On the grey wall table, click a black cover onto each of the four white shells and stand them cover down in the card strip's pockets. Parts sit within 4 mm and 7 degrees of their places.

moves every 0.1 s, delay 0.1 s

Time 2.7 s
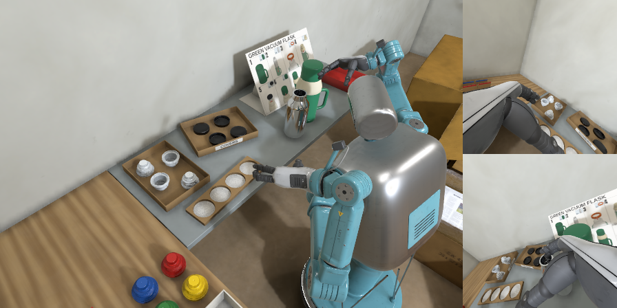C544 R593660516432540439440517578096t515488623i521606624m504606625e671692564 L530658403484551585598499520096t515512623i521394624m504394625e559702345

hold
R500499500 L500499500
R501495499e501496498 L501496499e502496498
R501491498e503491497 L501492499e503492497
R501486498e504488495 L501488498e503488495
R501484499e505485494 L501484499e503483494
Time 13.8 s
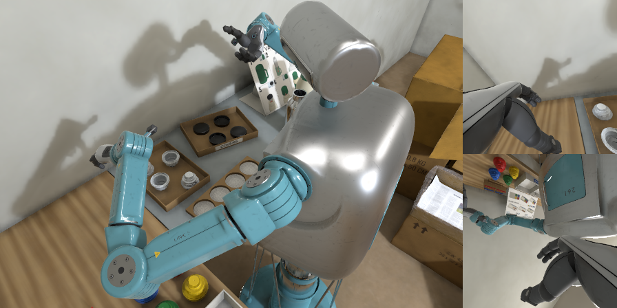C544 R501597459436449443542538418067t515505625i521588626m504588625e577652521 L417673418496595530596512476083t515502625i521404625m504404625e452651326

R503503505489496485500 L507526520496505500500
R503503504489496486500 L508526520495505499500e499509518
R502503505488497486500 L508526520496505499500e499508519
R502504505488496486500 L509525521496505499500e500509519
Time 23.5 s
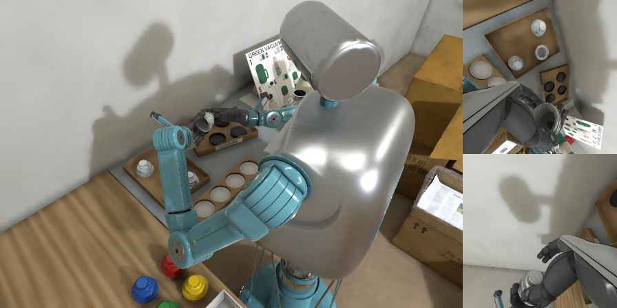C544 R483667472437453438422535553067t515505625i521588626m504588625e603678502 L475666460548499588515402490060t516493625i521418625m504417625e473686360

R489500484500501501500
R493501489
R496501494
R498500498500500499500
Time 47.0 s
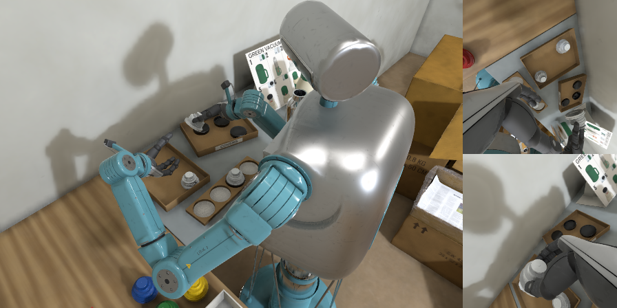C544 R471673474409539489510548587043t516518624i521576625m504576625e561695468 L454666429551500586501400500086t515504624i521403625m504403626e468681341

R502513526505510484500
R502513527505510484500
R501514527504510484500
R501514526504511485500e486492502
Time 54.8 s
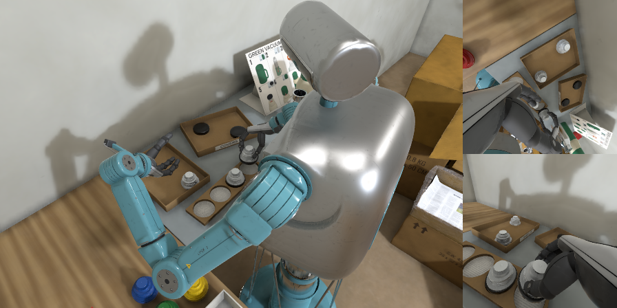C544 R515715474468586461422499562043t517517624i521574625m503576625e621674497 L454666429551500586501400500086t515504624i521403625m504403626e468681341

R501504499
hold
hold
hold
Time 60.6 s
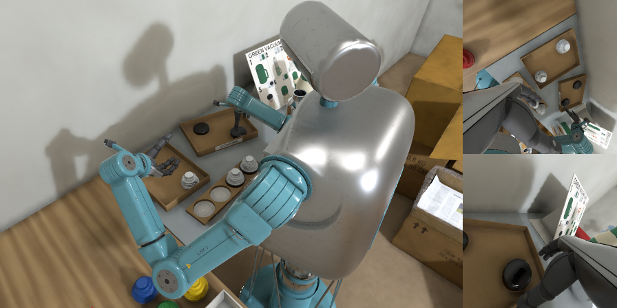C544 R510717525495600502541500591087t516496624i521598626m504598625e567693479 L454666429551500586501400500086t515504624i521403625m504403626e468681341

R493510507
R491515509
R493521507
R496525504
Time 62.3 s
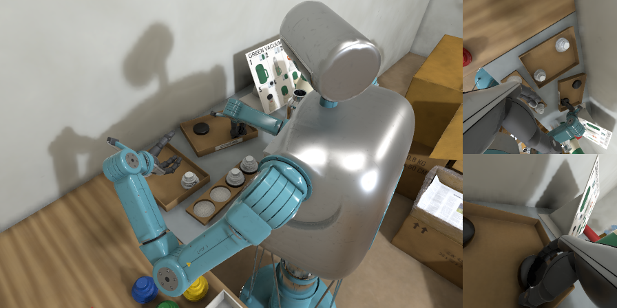C544 R506733528495600502541500591078t516500625i521594626m504593625e565693477 L456666432551500586501400500087t515504624i521402625m504403626e468681342

Rt500504500i500496500m500495500 L518500527
Rt500504500i500496500m500495500 L519500528
Rt500499500i500496500m501500500 L519500528500500499500
Ri500496500 L518499528
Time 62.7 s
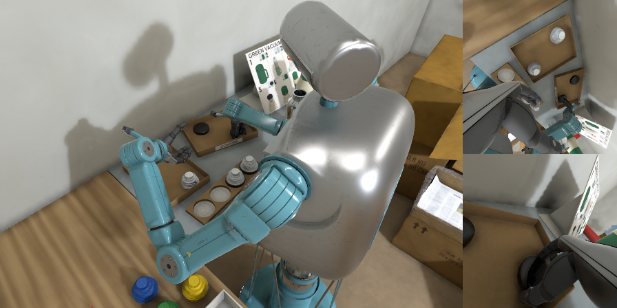C544 R506733529495600502541500591071t515503624i521590626m504589625e565693477 L464666444551500586501400500087t515504624i521402625m504403626e469682350

Rt500505500i500499500m500499500 L517500527
Rt501513500i500496500m500496499 L515500522
R500499500t501518500i500493500m500494499 L512500517
R500494500i500490500 L507500510
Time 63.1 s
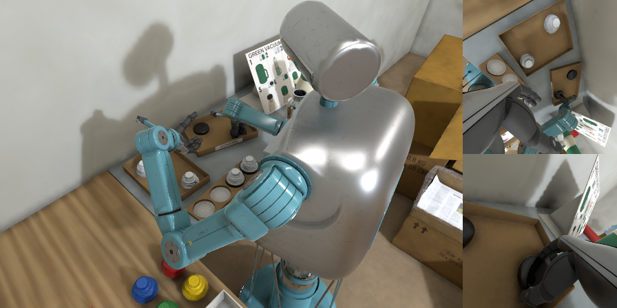C544 R506733529495600502541500591070t515504624i521589625m504589625e565693477 L471666454551500586500400500087t515504624i521402625m504403626e470683358

R500486500t500517500i500489500m500492500 L503500505
R500475499500500501500
R500467498499499501500
R498465495498498504500e499497507
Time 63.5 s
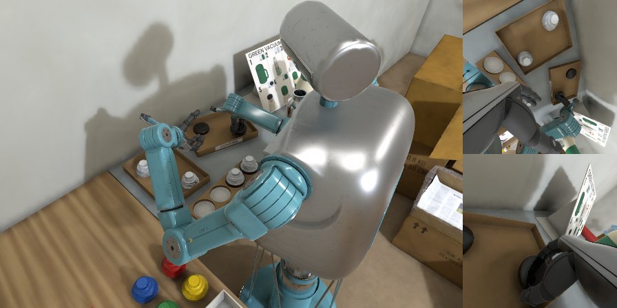C544 R506725528494600502541501591069t515504625i521588625m504589625e565693477 L472666456551500586500400500087t515504624i521402625m504403626e470683361

R497467491496496507500
R496473486494494510500
R494478482492493513500
R493481480492492515500
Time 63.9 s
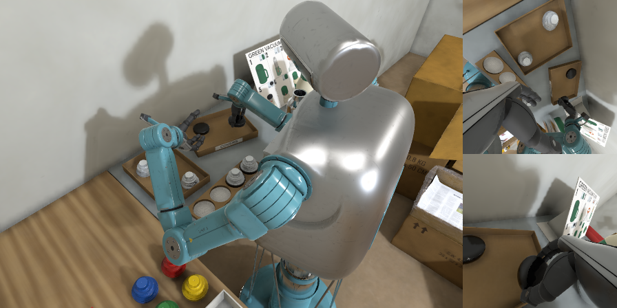C544 R504712523482598494534511593069t515504625i521588625m504589626e566693479 L472666456551500586500400500087t515504624i521402625m504403626e470683361

R494482481492492515500e509503497
R494483481492492515500e513501505
R494483481491492515500e515500508
R493483480491492515500e513500506
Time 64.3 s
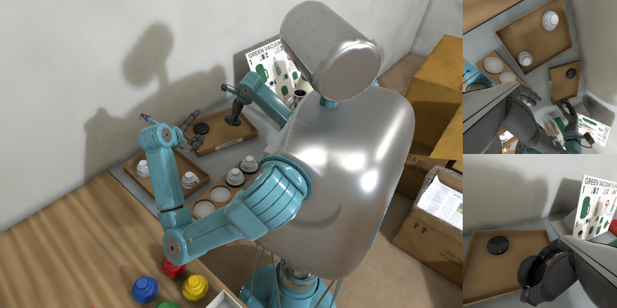C544 R500704514462590480518528594069t515504625i521588625m504589626e570694478 L472666456551500586500400500087t515504624i521402625m504403626e470683361

R493483480492492515500e513500505
R493483480492492515500e510502499
R493483481491492515500e506504494
R493483481491492515500e509502497
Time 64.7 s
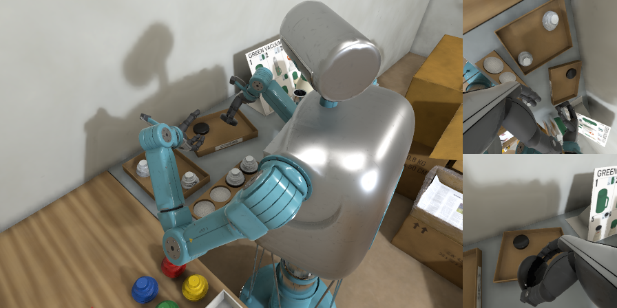C544 R497696505447577464499542591069t515504625i521588625m504589626e575695479 L472666456551500586500400500087t515504624i521402625m504403626e470683361

R493483481492492515500e510502498
R493483480492492515500e507503493
R492484480491492515500e508503494
R492484480491492515500e511502498
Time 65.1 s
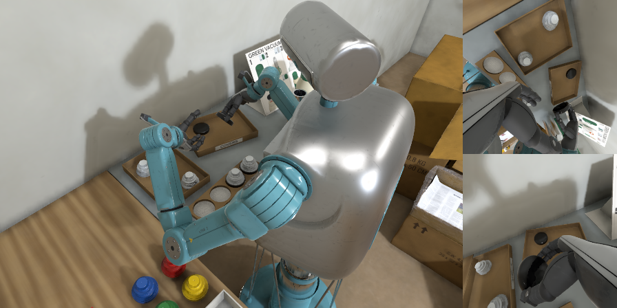C544 R493688496437558449478550584069t515504625i521588625m504589626e578696477 L472666456551500586500400500087t515504624i521402625m504403626e470683361

R492484481492492515500e508503494
R492484481492492515500e506503492
R492484480492492515500e509502496
R492484480492492515500e508502495
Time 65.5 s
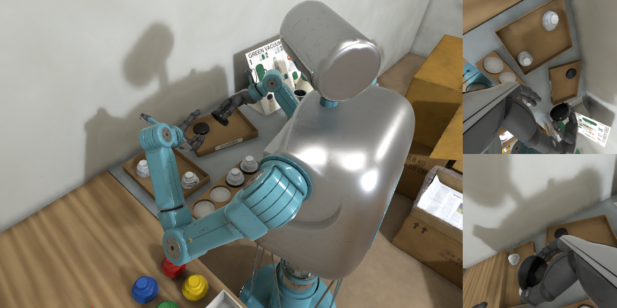C544 R489680487433537435457552574069t515504625i521588625m504589626e582697475 L472666456551500586500400500087t515504624i521402625m504403626e470683361

R492484480491492515500e504503491
R491484480491492516500e505502495
R490484480492492515500e505501496
R490485479493493514500e501501495
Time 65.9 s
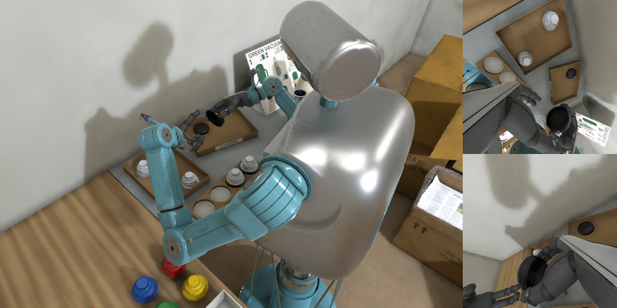C544 R486672478436513424437549561069t515504625i521588625m504589626e584698472 L472666456551500586500400500087t515504624i521402625m504403626e470683361

R489487478493493513500e501500498
R488491479495495509500e499501499
R489494481497497505500e498500500
R492497487498499502500e499499503
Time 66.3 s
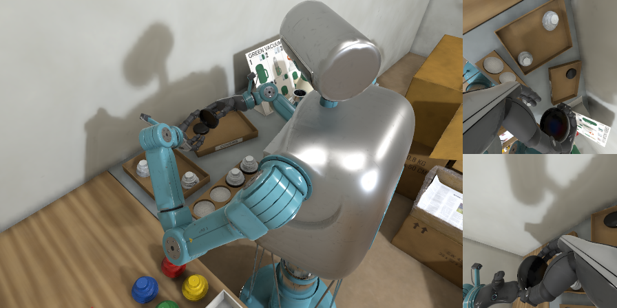C544 R481667468442497418425542551069t515504625i521588625m504589626e584698472 L472666456551500586500400500087t515504624i521402625m504403626e470683361

R496499493499500501500e502499505
R498501497
hold
R500500500
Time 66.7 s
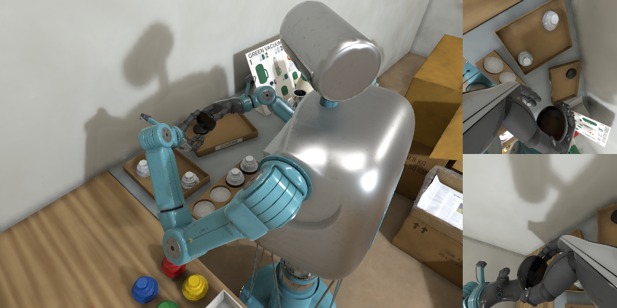C544 R479666465443495418424542550069t515504625i521588625m504589626e584698473 L472666456551500586500400500087t515504624i521402625m504403626e470683361

hold
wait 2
L501500501
L503500503
L506500507499500501500
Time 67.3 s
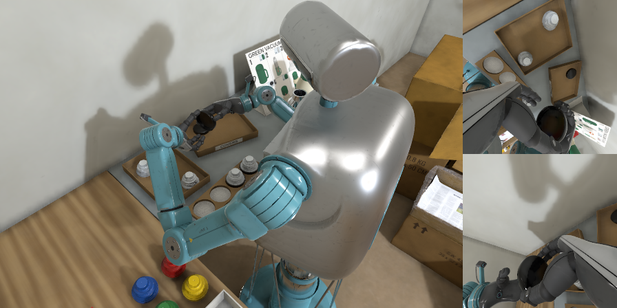C544 R479666465443495418424542550069t515504625i521588625m504589626e584698473 L472666457551500586500400500087t515504624i521402625m504403626e470683361

L508500511
L508500512
L507500512
L506500509
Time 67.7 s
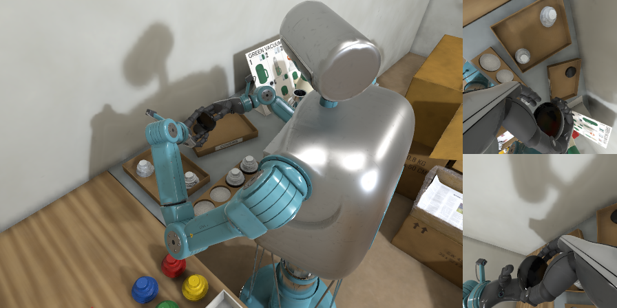C544 R479666466443495418424542550069t515504625i521588625m504589626e584698473 L476666461551501586501400501087t515504624i521402625m504403626e471683364

L503500505
hold
L500500500
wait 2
Lt500494500i500505500m500505500
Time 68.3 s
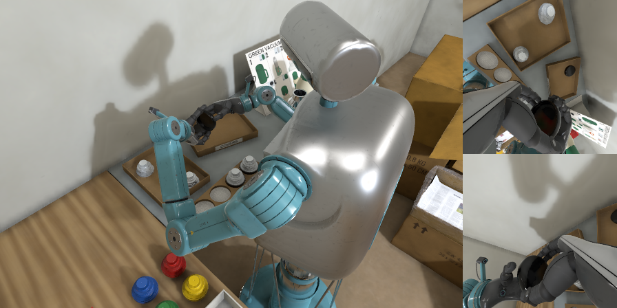C544 R479666465443495418424542550069t515504625i521588625m504589626e584698473 L477666463551501586501400501087t515504624i521402625m504403626e471683366

hold
Rt501517499i498490500m501493499 Li500505500
Lt500495500i500504500m500505500
Lt500495500i500505500m500505500
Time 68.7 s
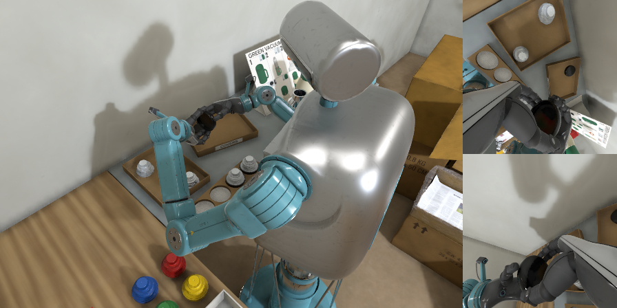C544 R479666465443495418424542550069t515504625i520588625m504589625e584698473 L477666463551501586501400501076t515498624i521408625m504407626e471683366

Lt500495500m500505500
Lt500499500i499500500m500500499
Lt500493500i500503500m500502499
Lt500486500i500508500m500504499
Lt500483500i500510500m500506500
hold
Lt501483499i499511500m500507500
Rt500513500i500492500m500495499
Rt500504500i500497500m500498500
Rt500499500i500501500m500501500 Lt500483499
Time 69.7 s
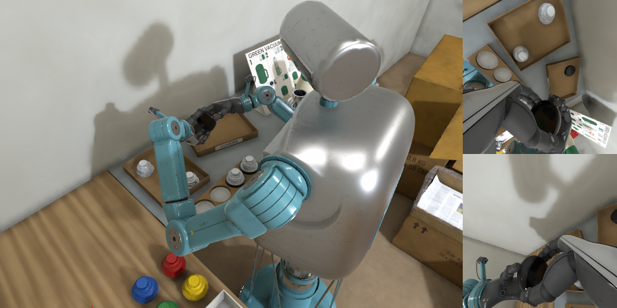C544 R479666465443495418424542550070t516503624i520588625m504589625e584698473 L477666463551501586501400501069t515494624i521411625m504410625e471683366

Rt500499500m500501500
Rt500499500i500502500m500502500
Rt500498500i500503500m500503500
R501500501t500495500i500506500m500506500
R503500505t500492500i500508500m500508500 L500501500500501500500
R505501511501500500500t500494500 L499501500500501501500
R505505518504498499500t500498500i501503500 L496504500499503504500
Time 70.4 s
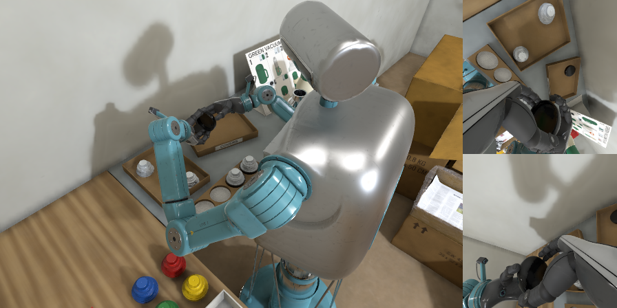C544 R480666466443495418424542550083t515497624i520595626m504595625e585698473 L477666463552501586501400501069t515494624i521411625m504410625e471683366

R502508523506497499500 L492507499497505508500
R495511524510495499500 L489511499496507512500
R488514524513494499500 L487513499496509514500
R484516524515494498500 L485514499495510515500
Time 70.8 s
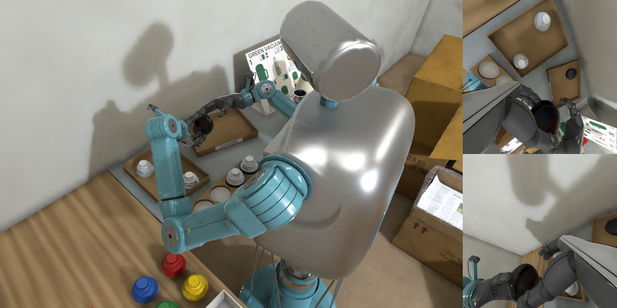C544 R480670475447503416423538550088t516495624i521598625m504599625e585695481 L474669462557510582512401504069t515494624i521411625m504410625e468680367

R482517523516493498500 L485514499495510516500
R482517522517493498500 L485515499495510516500
R482518522517493498500 L486515499495510515500
R482518522516493498500 L486515498495510516500
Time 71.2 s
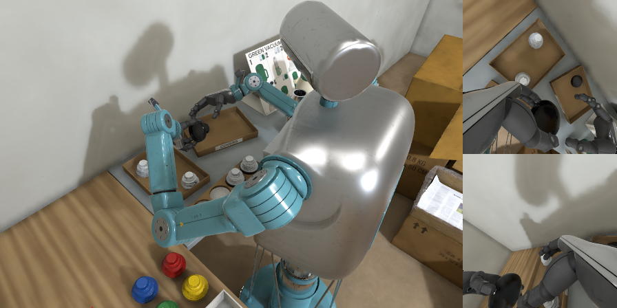C544 R473678485456524414418529550088t516495624i521598625m504599625e578689491 L468676462564529571535407507069t515494624i521411625m504410625e463674368

R482517522516494498500 L487514498495510516500
R483517522516494498500 L486514499495510516500
R484517522516493498500 L487515499495510516500
R486517522517493498500 L487515499495510516500
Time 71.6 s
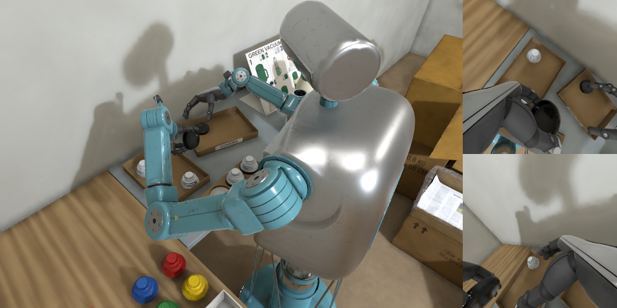C544 R466686494466545418414520546088t516495624i521598625m504599625e568682497 L462684461565549558557418506069t515494624i521411625m504410625e460670369

R489516521517493498500 L487514499495510515500
R495514521516494498500 L487514499495510515500
R499512521516494498500 L487515500495510516500
R502512522517493498500 L488515500495510516500
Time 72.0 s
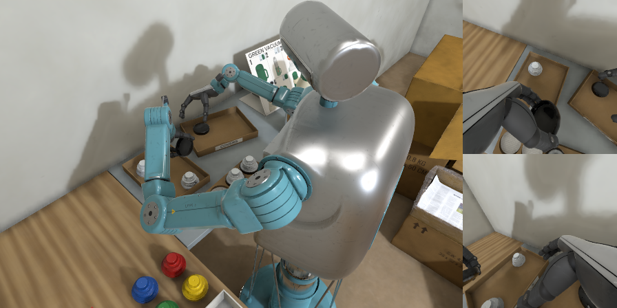C544 R462694504476565428409512540088t516495624i521598625m504599625e561675501 L456691460559567544575433501069t515494624i521411625m504410625e458666370

R503512521517493498500 L488515499495510516500
R503512521516493498500 L488515499495510516500
R503512521516493498500 L488515499495510516500
R503513521516493498500 L488515499496510515500
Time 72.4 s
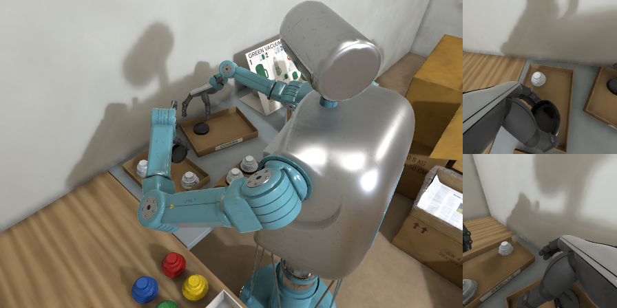C544 R464700514485581443406506532088t516495624i521598625m504599625e558671504 L450698459547583530588453493069t515494624i521411625m504410625e457664371

R503513521517493498500 L488516499496510515500
R503512520517493498500 L489516499495510516500
R504512520516493498500 L489516499495510516500
R504513521516493498500 L489516499495510516500
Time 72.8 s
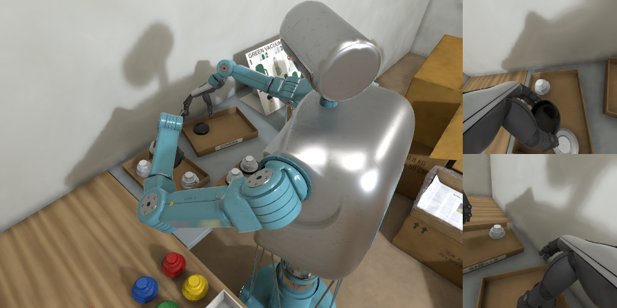C544 R465706524493593464403502523088t516495624i521598625m504599625e556667506 L444705458530594518595473482069t515494624i521411625m504410625e456664372

R503513521516493498500 L488516498495510515500
R503514520515493498500 L488518498496509514500e499500498
R502515519513494499500 L488521498497507512500e500501498
R500515517509496499500 L489522498498505508500
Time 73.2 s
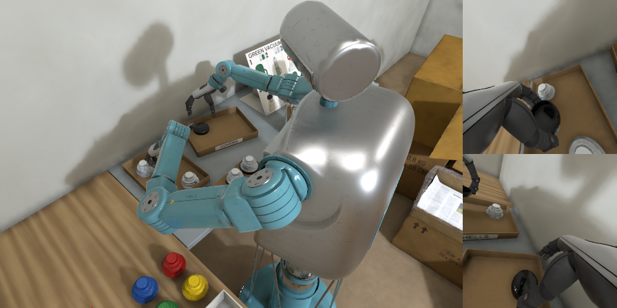C544 R467712533499599485401501512088t516495624i521598625m504599625e555665507 L439713457510599508595493469069t515494624i521411625m504410625e456664371

R499513513506498499500 L490521498499503504500
R499508507 L493516499500501502500
R500504504 L497509499t499483499m501507500
hold
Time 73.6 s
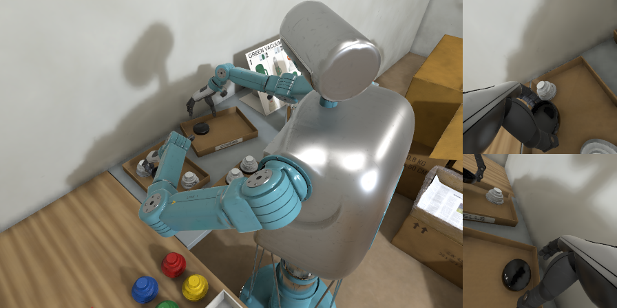C544 R467717539500600495400501508088t516495624i521598625m504599625e552664506 L434721456502600506593500464069t515494624i521411625m504410625e458666371

R500501500 L500501500
hold
hold
hold
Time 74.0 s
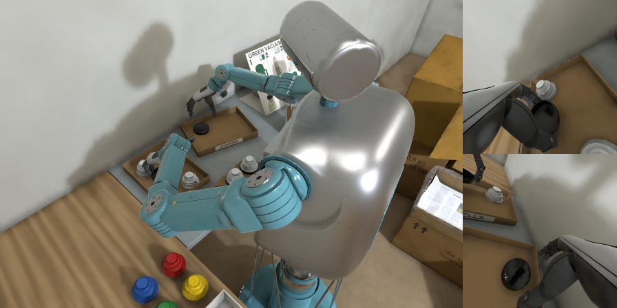C544 R467718540500600495400501508088t516495624i521598625m504599625e552664506 L434722456502600506593500464069t514494624i521411625m504410625e458666371

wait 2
L500501500499500501500t502483499
L499504500499500502500
L497509501499500504500
L496513501499500506500
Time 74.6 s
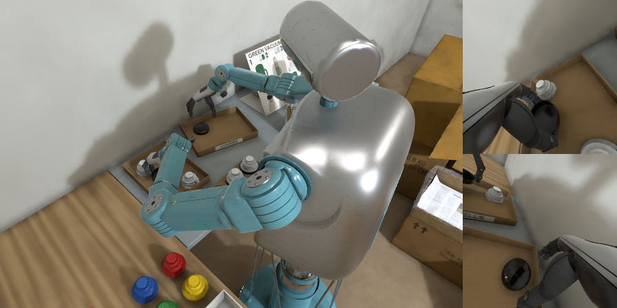C544 R467718540500600495400501508088t516495624i521598625m504599625e552664506 L434723456500600505593501464069t514494624i521411625m504410625e458666371

L497516500500500506500
L498518500500500504500
L499516500500500502500
L500513500500500501500
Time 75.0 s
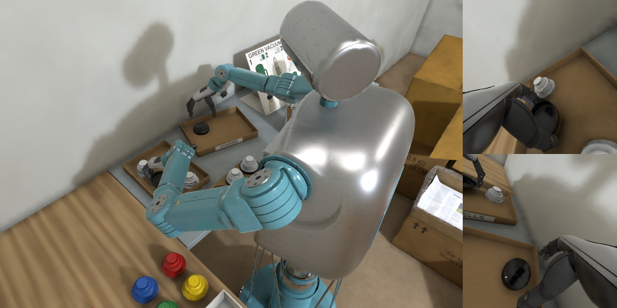C544 R467718540500600495400501508088t516495624i521598625m504599625e552664506 L432729456493600504593508464069t515494624i521411625m504410625e461669373

L500509500
L500506500
L500506499
hold
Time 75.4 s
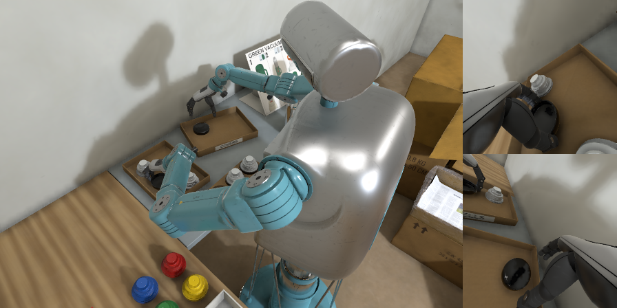C544 R467717540500600495400501508088t516495624i521598625m504599625e552664506 L432732457492600504593509464069t514494624i521411625m504410625e462670374

hold
L500505500499500498500
L500504501499500496500
L499503501499500496500
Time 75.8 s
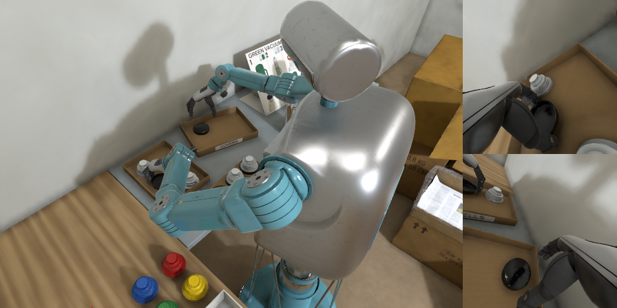C544 R467718540500600495400501508088t516495624i521598625m504599625e552664506 L432732457495600504593506464069t514494624i521411625m504410625e462670374

L500502502498500496500
L500502501
Lt503483499
hold
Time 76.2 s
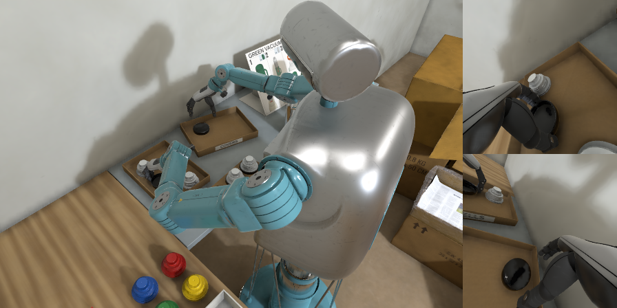C544 R467717540500600495400501508088t516495624i521598625m504599625e552664506 L432732457499600502593502464069t514494624i521411625m504410625e462669375

hold
Lt500492500i500505500m500504500
Lt499500500i500501500m500499500
Lt499501500i500499500
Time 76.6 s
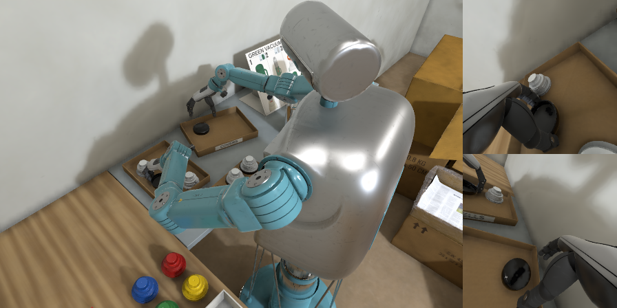C544 R467717540500600495400501508088t516495624i521598625m504599625e552664506 L432732457499600502593502464069t516495624i521411625m504410625e462669375

Lt499501500i500498500m500498500
L500501500t500502500i500497500m500498500
L500500500t500502500i500497500m500497500
L500498500t500510500i500492500m500490500
L500493500t500508500i500494500m500489500
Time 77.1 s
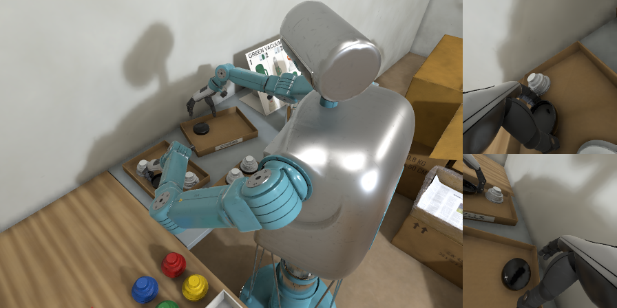C544 R467718540500600495400501508088t516495624i521598625m504599625e552664506 L432733457499600502593502464076t515498624i521407625m504407625e462669375

L499482500t500505500m500495500e492491497
L498472501502500499500m500502500e489487495
L495469503505500498500
L490472504508500497500
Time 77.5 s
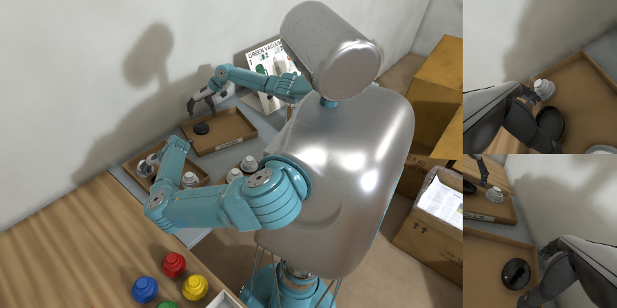C544 R467718540500600495400501508088t516495624i521598625m504599625e552664506 L431724458500600504593502464089t515505624i521402625m504401625e459666374

L486479505512499495500
L482484507516499493500
L480488507518499493500
L479490508518499493500
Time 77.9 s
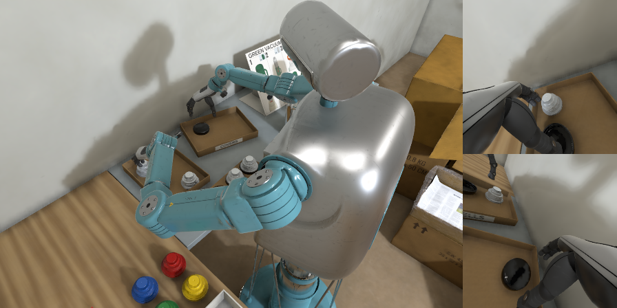C544 R467718540500600495400501508088t516495624i521598625m504599625e552664506 L425715461508597523594501465088t515505624i521402625m504402626e456664369

L480492508517499493500
L480493509516499494500
L481499508513499496500
L484504507510499497500
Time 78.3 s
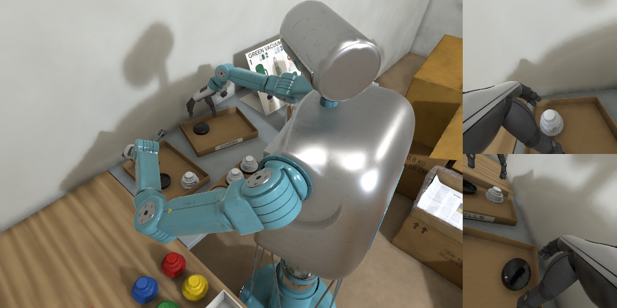C544 R467718540500600495400501508088t516495624i521598625m504599625e552664506 L417712466516588546594500466088t515505624i521402625m504402626e456665366

L490505505
L495504503
L498502502
hold
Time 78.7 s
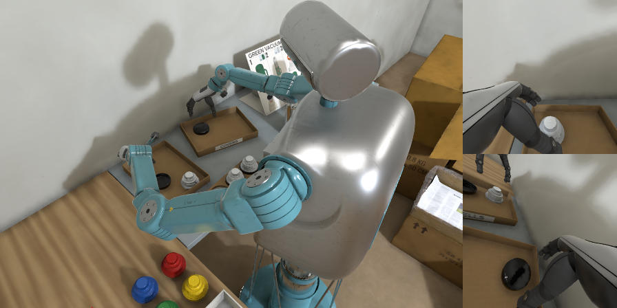C544 R467718540500600495400501508088t516495624i521598625m504599625e552664506 L413713468518584551594500467088t515505624i521402625m504402626e456665367

hold
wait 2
L500502502t500494500i500506500m500505500
L499505504m500510500
L499511509t500494500i500506500m500505500
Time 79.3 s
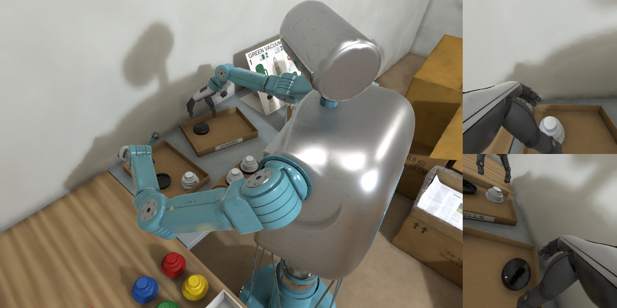C544 R467718540500600495400501508088t516495624i521598625m504599625e552664506 L413714468518584551594500467082t515502624i521405625m504404626e457665368

L499517512t500494500i500505500m500505500
L499522509t500493501i500505501m500501500
L499524504t501480499i500513500m500507499
L500523501t500495500i500503500m500502500
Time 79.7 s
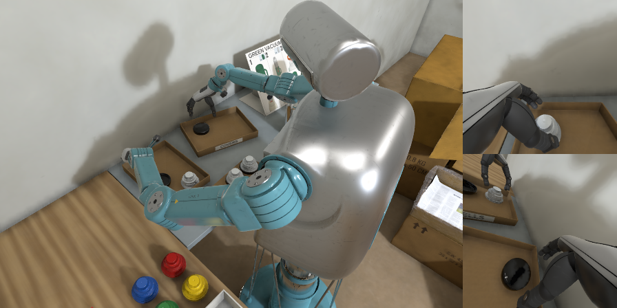C544 R467718540500600495400501508088t516495624i521598625m504599625e552664506 L412722472518584551594500467068t515494625i521412626m504410626e460666375

L500519500501499500500t500504500i500498500
L500512500i500494500m500498500
L500507500500500500500
hold
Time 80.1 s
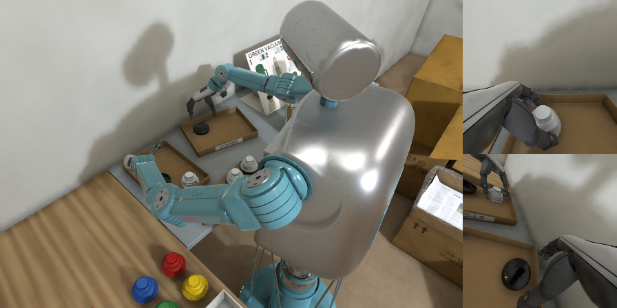C544 R467718540500600495400501508088t516495624i521598625m504599625e552664506 L412729472518584552595500467066t515493625i521413626m504412625e463668379

hold
hold
Lt500496500i500504500m500505500
hold
Li500504500m500505500
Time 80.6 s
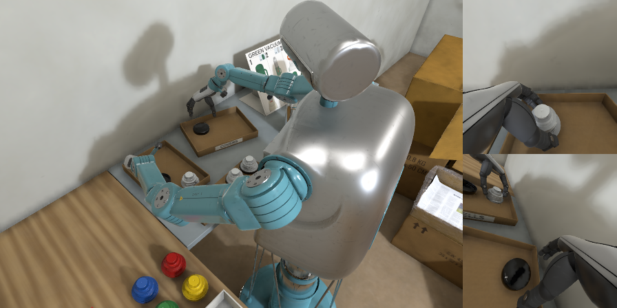C544 R467718540500600495400501508088t516495624i521598625m504599625e552664506 L413729472518584552594500467064t515493625i521414626m504414625e463668379

Lt500497500i500504500m500505500
Lt500497500i500504500m500505500
Lt500497500i500505500m500505500
Lt500497500i500505500m500505500
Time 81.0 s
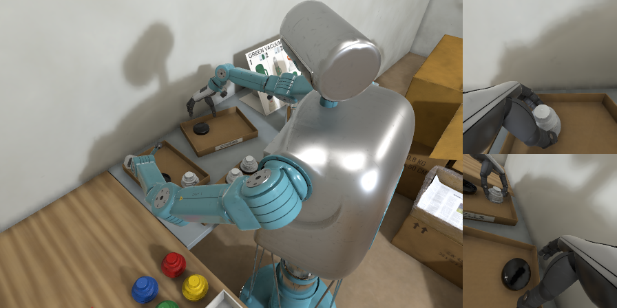C544 R467718540500600495400501508088t516495624i521598625m504599625e552664506 L413729472518584552594500467054t515489625i521419626m504420625e463668379

Lt500501500i500505500m500500501
L500499500i500505500m500499500
L500496500t500491499i500505499m500503499e496497498
L500488500t502471495i499515497m500510498e493495493
